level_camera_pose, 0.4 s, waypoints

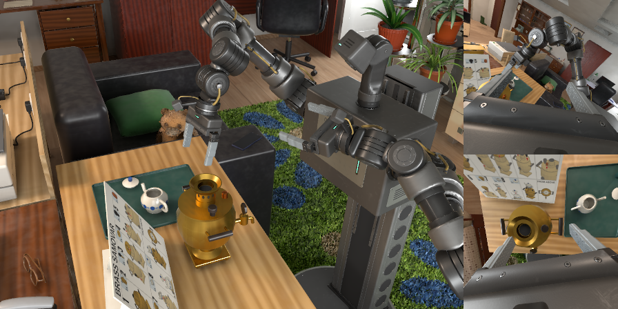R -89 753 1124, -21 96 -19, -56 4 83, 110. L 170 591 1019, -73 7 68, 64 -28 71, 110. Base. Camera 1094, 1 56 83, 100 -1 0
R478688531479596481444504583110 L543648505427507568564472571110 B500500500

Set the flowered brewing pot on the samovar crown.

R458702547474595484491514599110
